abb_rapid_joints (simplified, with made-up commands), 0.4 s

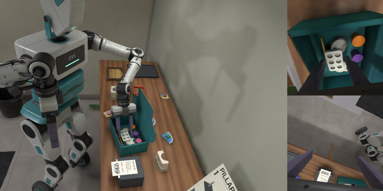R joints 150 65 -124 101 116 -107 -18, 383 -377 357, 0 0 -100, -77 64 0, 128. L joints 76 30 -97 106 59 -62 41, 474 23 40, 30 -27 -92, 67 74 0, 57. Torso joints 376. Base. Camera 850 -768 955, -29 76 -59, 89 44 13
T_ROB_R: MoveAbsJ [149.5,65.1,-123.8,101.0,116.3,-106.8,-17.6], v10, fine, tool0;
T_ROB_R: g_MoveTo 128.0;
T_ROB_L: MoveAbsJ [76.1,29.9,-96.6,106.3,59.0,-62.0,41.3], v10, fine, tool0;
T_ROB_L: g_MoveTo 57.2;
Set_torso [375.8];
Set_base [0.0,0.0,0.0];

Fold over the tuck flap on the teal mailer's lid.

T_ROB_L: MoveAbsJ [80.7,31.1,-92.9,109.6,65.0,-66.6,39.9], v150, fine, tool0;
